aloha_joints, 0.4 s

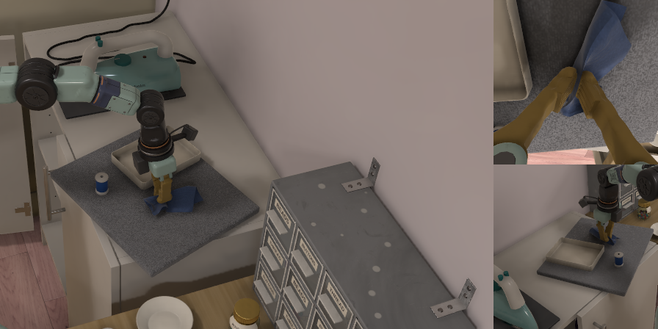R joints 23 74 39 0 60 -21, 469 -178 43, 12 -6 -99, -4 -100 5, 1. Torso joints 722. Camera -65 -1219 1233, 42 60 -68, 87 -49 11
[0.410, 1.288, 0.677, -0.004, 1.039, -0.369, 0.01, 0.722]

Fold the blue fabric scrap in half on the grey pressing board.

[0.363, 1.313, 0.655, -0.004, 1.042, -0.550, 0.01, 0.722]
